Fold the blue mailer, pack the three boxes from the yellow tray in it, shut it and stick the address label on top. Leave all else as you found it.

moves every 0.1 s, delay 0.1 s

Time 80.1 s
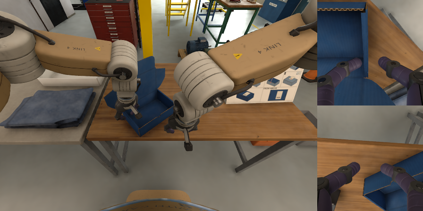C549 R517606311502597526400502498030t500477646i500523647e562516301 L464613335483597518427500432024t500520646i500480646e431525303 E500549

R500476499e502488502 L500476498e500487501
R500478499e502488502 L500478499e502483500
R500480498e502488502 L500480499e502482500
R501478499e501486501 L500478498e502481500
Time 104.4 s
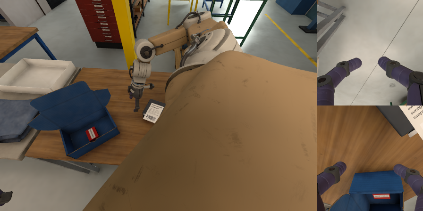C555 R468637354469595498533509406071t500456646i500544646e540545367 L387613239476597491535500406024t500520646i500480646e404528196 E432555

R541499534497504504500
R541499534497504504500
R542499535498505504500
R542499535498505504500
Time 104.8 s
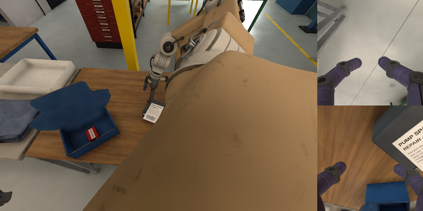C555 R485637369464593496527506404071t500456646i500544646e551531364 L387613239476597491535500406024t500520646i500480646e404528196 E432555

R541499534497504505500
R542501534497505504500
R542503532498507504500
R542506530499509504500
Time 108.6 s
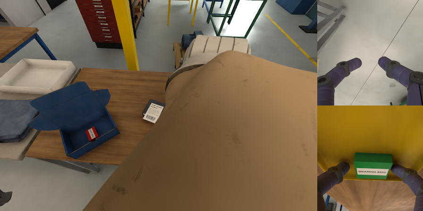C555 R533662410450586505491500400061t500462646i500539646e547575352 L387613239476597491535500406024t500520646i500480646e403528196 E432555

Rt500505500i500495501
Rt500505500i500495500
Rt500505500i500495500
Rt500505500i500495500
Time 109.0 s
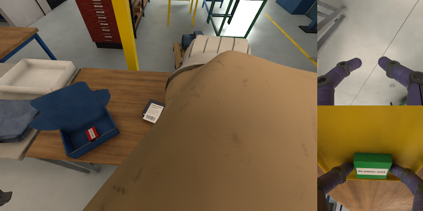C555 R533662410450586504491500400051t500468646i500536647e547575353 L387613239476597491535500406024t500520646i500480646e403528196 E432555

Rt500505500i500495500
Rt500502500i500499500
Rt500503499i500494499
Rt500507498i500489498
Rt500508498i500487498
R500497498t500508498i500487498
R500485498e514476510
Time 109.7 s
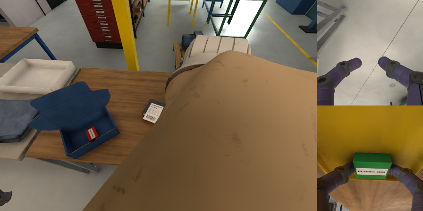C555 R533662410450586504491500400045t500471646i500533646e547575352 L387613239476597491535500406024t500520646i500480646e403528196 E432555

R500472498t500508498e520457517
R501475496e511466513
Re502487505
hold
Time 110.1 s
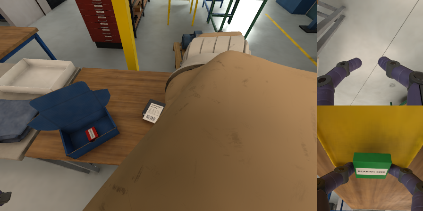C555 R533655410450587505491500400045t500471646i500533646e552562357 L387613239476597491535500406024t500520646i500480646e403528196 E432555

hold
R500497498
hold
R490493493500498500500
R476485485499496500500
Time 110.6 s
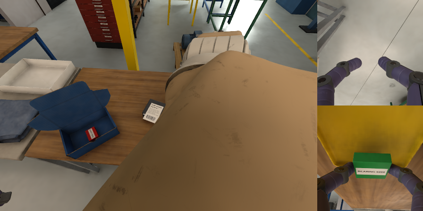C555 R531654409450586504492500400045t500471646i500533646e552559358 L387613239476597491535500406024t500520646i500480646e403528196 E432555

R468478478499495501500
R464475473498494501500
R461474471498493501500
R460474471498492501500
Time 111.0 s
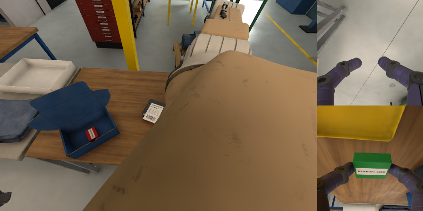C555 R516645399449586499500498400045t500471646i500533647e550538364 L387613239476597491535500406024t500520646i500480646e403528196 E432555

R458476470498492501500
R458481470498492500500e500483499
R458486468499492500500
R458490466500492500500
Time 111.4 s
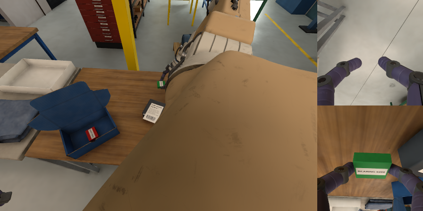C555 R500638388449586492510497401045t500471646i500533647e549529364 L387613239476597491535500406024t500520646i500480646e403528196 E432555

R458494464500493500500
R458494464500493500500
R458494464501492500500
R459494464501492500500
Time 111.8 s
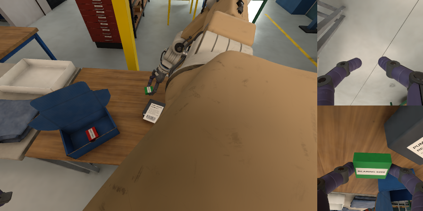C555 R482636373451586487521498402045t500471646i500533647e548530364 L387613239476597491535500406024t500520646i500480646e404528196 E432555

R459494465500493500500
R458495464500493500500
R459495465501493499500
R459495465501493499500
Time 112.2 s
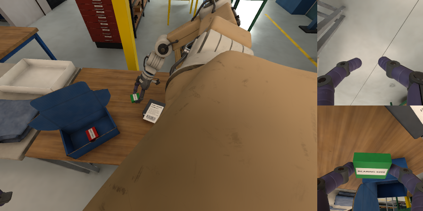C555 R464635358453586483531498405045t500471646i500533647e545541366 L387613239476597491535500406024t500520646i500480646e404528196 E432555

R459494464501493500500
R459494464501493500500
R458495464501493499500
R459497465500493499500
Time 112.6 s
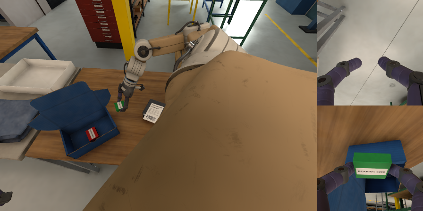C555 R444633341456587479542500409045t500471646i500533647e527561364 L387613239476597491535500406024t500520646i500480646e404528196 E432555

R459499466500494500500
R458502468501495500500
R458505469501496500500
R457507469500496501500
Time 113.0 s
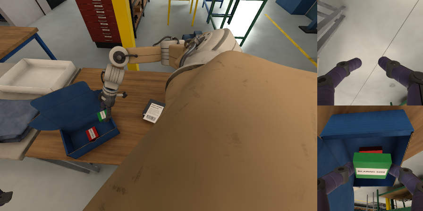C555 R428634329458587476549500413045t500471646i500533647e512569360 L387613239476597491535500406024t500520646i500480646e404528196 E432555

R456507469500496501500
R456507469500496501500
R458507471500496501500
R460510472500496501500
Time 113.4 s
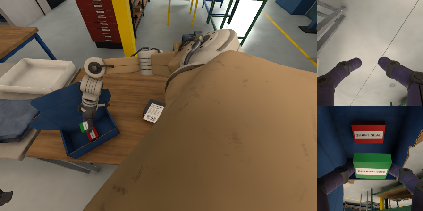C555 R406639315459587472555499417045t500471646i500533647e487574347 L388613239476597491535500406024t500520646i500480646e404528197 E432555

R467515477501497501500
R479525485
R491533493500500501500
R499538498
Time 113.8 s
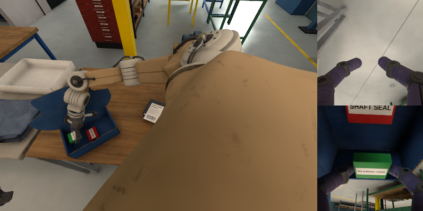C555 R396650308460587470558499419045t500471646i500533647e477575336 L388613240476597491535500406024t500520646i500480646e405528197 E432555

R502535501
R503526501
R502517500
R502507500
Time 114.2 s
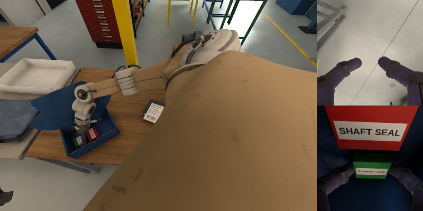C555 R396662308459586470558499419045t500471646i500533647e475578330 L388613240476597491535500406024t500520646i500480646e404528197 E432555

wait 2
R502499499t500507499i500489498
Rt500503499i500495499
Rt500499500i500501500
Rt500497500i500503500
Rt500496500i500504500
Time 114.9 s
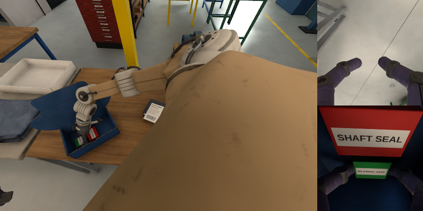C555 R396663308459586471558500418049t500469646i500534646e475578330 L388613240476597491535500406024t500520646i500480646e404528197 E432555

hold
Ri500503500
Ri500503500
R502498499i500503500
R502489499t500498500i500503500
R501475499i500503501
R502463499t500497500i500499500
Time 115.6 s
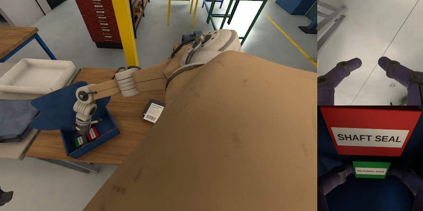C555 R396660308459586471558500418055t500466646i500538646e476578333 L388613240476597491535500406024t500520646i500480646e404528197 E432555

R504457500t500495500i500501500
R514459505501501499500t500484500i500512500
R526466512501502498500t500477500i500521500
R537475517500502498500
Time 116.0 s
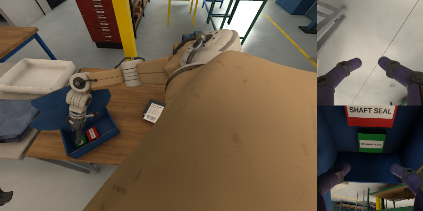C555 R400644310459587473557501418071t500456646i500543647e483574343 L388613240476597491535500406024t500520646i500480646e405528197 E432555

R544480521500503498500t500489500
R546482523501504498500
R547483523501503498500
R548483522501503497500
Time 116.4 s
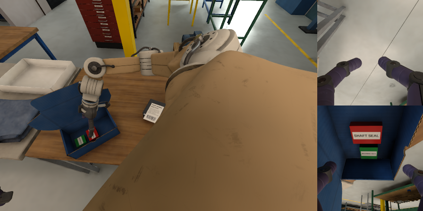C555 R418635320459588476552501415101t500440646i500558647e499572355 L388613240476597491535500406024t500520646i500480646e404528197 E432555

R547483522501504497500
R547482523501504497500
R548483523500503497500
R546488525500504497500
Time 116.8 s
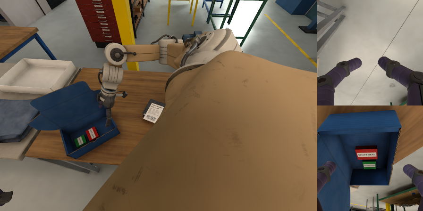C555 R437628330461590480547501412101t500440646i500559646e517564363 L387613239476597491535500406024t500520646i500480646e404528196 E432555

R544493528501504496500
R542500531501504495500
R540507534501504495500
R538510535501505495500
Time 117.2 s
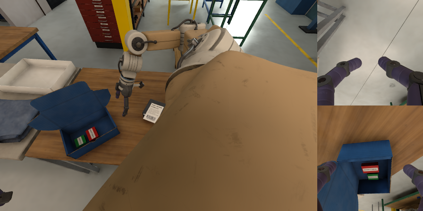C555 R456627343465592484542500409102t500440646i500559646e533553366 L387613239476597491535500406024t500520646i500480646e404528196 E432555

R538510536501505495500
R537510535501505495500
R539510536501505495500
R539510535501505495500
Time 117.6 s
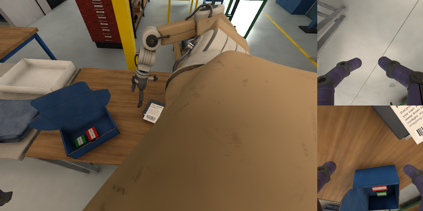C555 R472632359471595487535498406102t500440646i500559646e543542366 L387613239476597491535500406024t500520646i500480646e404528196 E432555

R538510535501505495500
R538511535502505495500
R538510535502505495500
R538510535501505495500
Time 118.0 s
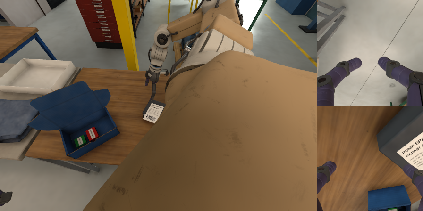C555 R486637373476597490529497404102t500440646i500559646e546537366 L387613239476597491535500406024t500520646i500480646e404528196 E432555

R538510535501505495500
R539510536502505495500
R538510534502505495500
R541509530502505495500
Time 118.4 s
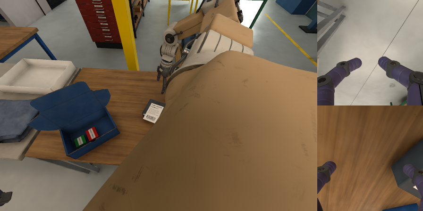C555 R502642390483598493521496402102t500440646i500559646e546537365 L387613239476597491535500406024t500520646i500480646e404528196 E432555

R544506523502505495500
R549503516502505495500
R552500510502505496500
R554499506502505496500
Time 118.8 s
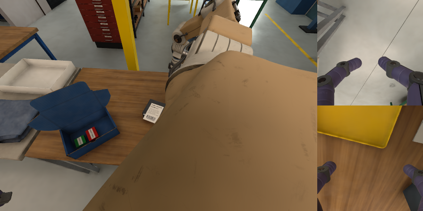C555 R524646402490599496513497401102t500440646i500559646e547536365 L387613239476597491535500406024t500520646i500480646e403528196 E432555

R554498505502505496500
R555498505502505496500
R554499505501505496500
R555499506501505496500
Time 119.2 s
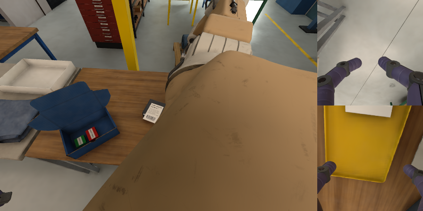C555 R547646405495600498506499400102t500440646i500559646e549534364 L387613239476597491535500406024t500520646i500480646e403528196 E432555

R554499505502505496500
R538498503502503497500
R516498500
hold
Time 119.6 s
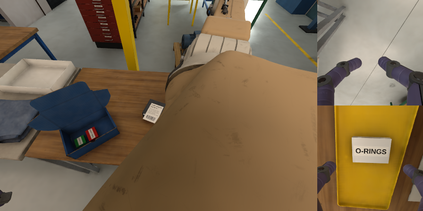C555 R565646407500600500500500400102t500440646i500559646e550537364 L387613239476597491535500406024t500520646i500480646e403528196 E432555

hold
hold
hold
hold
hold
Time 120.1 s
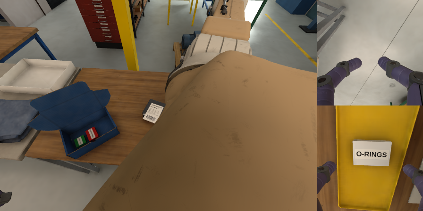C555 R566646408500600500500500400102t500440646i500559646e550537364 L387613239476597491535500406024t500520646i500480646e403528196 E432555

hold
R501515497
R501530497
R502530497
R501522498
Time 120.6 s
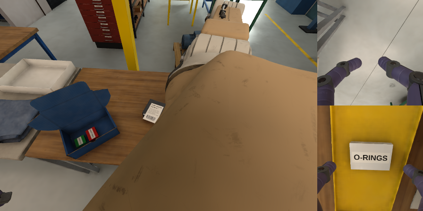C555 R566654407500600500500500400102t500440646i500559646e550547363 L387613239476597491535500406024t500520646i500480646e403528196 E432555

R501517498
R501514498
R500507498
R500501498
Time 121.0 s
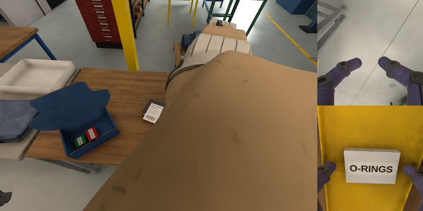C555 R566662407500600500500500400102t500440646i500559646e549555361 L387613239476597491535500406024t500520646i500480646e403528196 E432555

hold
Rt500506500i500495500
hold
Ri500495500
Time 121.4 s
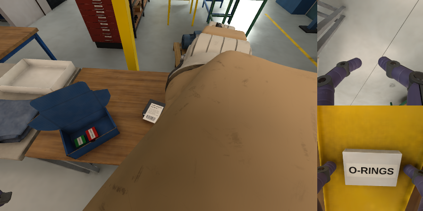C555 R566662407500600500500500400097t500443646i500557646e549556361 L387613239476597491535500406024t500520646i500480646e403528196 E432555

Ri500495500
Rt500501500i500495500
Rt500501500i500494500
Rt500503500i500494500
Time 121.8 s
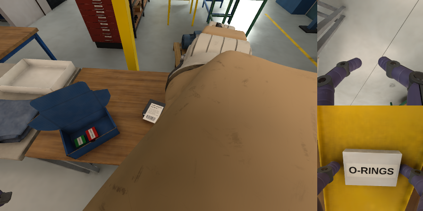C555 R566662407500600500500500400088t500446646i500551646e549556361 L387613239476597491535500406024t500520646i500480646e403528196 E432555

Rt500504500i500495500
Rt500504500i500495500
Rt500503500i500495500
Rt500503500i500495500
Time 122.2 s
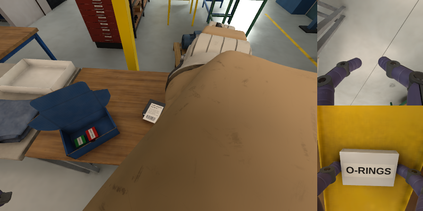C555 R566662407500600500500500400078t500450646i500544646e549556361 L387613239476597491535500406024t500520646i500480646e403528196 E432555

Rt500500501i500498500
Rt500504500i500493500
Rt500508500i500488499
R501495498
R501483498t500509500i500486499
R500473498
R500477498
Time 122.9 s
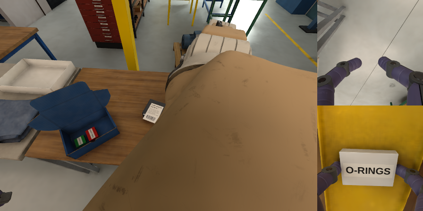C555 R566658407500600500500500400074t500451646i500543646e550548362 L387613239476597491535500406024t500520646i500480646e403528196 E432555

Rt500510499
hold
hold
R479497498
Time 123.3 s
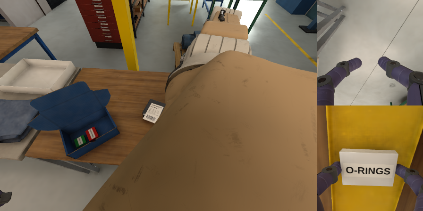C555 R566655407500600500500500400074t500452646i500543646e550546363 L387613239476597491535500406024t500520646i500480646e403528196 E432555

R457496498499500499500
R448495497498500498500
R446495495498500498500
R446495495499501498500
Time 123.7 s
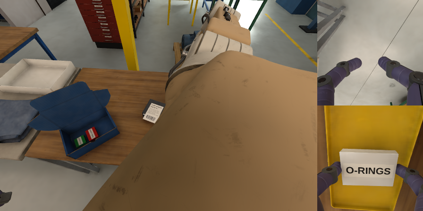C555 R548654407502600499500499400074t500452646i500543647e546545365 L387613239476597491535500406024t500520646i500480646e403528196 E432555

R449495495498501498500
R450494492498500499500
R453491487498498499500
R456487479498496499500
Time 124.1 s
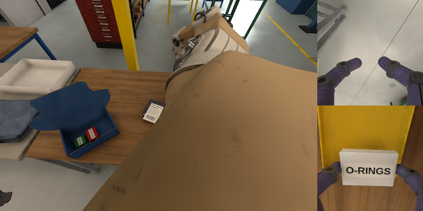C555 R529653406504600497499497400074t500452646i500543647e540549366 L387613239476597491535500406024t500520646i500480646e403528196 E432555

R460484471498494500500
R463482467497493501500
R464481466497493502500
R463481466497493502500
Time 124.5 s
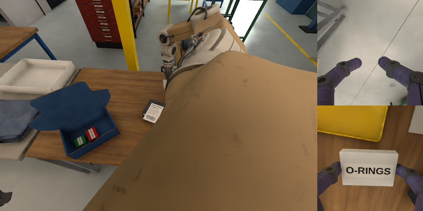C555 R508646393504600494509494401074t500452646i500543647e539546367 L387613239476597491535500406024t500520646i500480646e404528196 E432555

R464481466497493501500
R463481465497492501500
R463481466497492501500
R464481466497493501500e476504503
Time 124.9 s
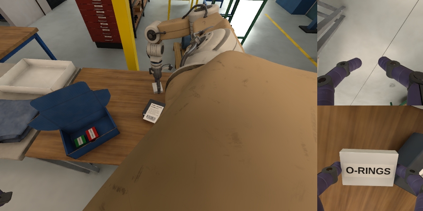C555 R492638379503600491520491403074t500452646i500543647e534548367 L387613239476597491535500406024t500520646i500480646e404528196 E432555

R464481466496493501500e472500503
R463481467496493501500e467495503
R463481466497492501500e465492502
R464481467498492501500e465491500
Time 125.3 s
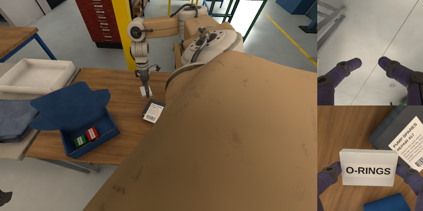C555 R476631365503599487531487406074t500452646i500543647e522545368 L387613239476597491535500406024t500520646i500480646e404528196 E432555

R463481466497492501500e461489498
R462484466497493501500e458487496
R462488467498493501500e456486493
R462499470501494501500e457489488
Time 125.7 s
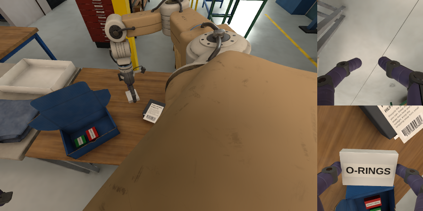C555 R460624351504599484542484410074t500452646i500543647e505540367 L387613239476597491535500406024t500520646i500480646e404528196 E432555

R461510471504494502500e453493484
R460517472505494502500e449496479
R461519473505495502500e452502475
R460520473506495503500e455508471
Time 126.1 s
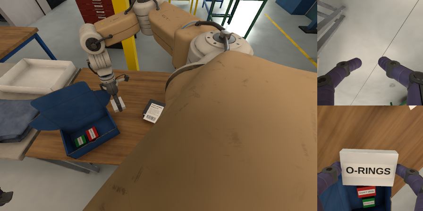C555 R443629339503599489550489414074t500452646i500543647e485538358 L387613239476597491535500406024t500520646i500480646e404528196 E432555

R461521473506495503500
R464522475505495503500
R469525478505495502500
R481531486
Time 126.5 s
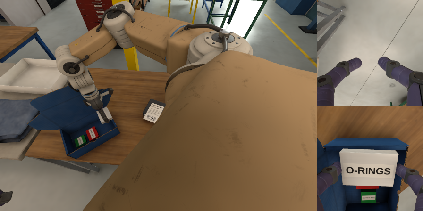C555 R428638330501600497556496417074t500452646i500543647e472542348 L388613240476597491535500406024t500520646i500480646e404528197 E432555

R492536493502499501500
R499537498
R501534499
R502528499500500501500
